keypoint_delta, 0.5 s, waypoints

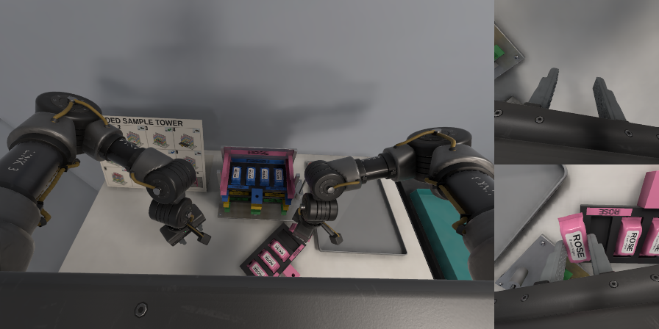R 185 705 205, 0 100 0, -55 0 -84, 31. L -176 659 180, 0 100 0, -74 0 -67, 51. Base. Head 1 56. Camera 772, 0 83 56, 100 0 0

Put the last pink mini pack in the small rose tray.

R464519483503500487492499511 L500500500
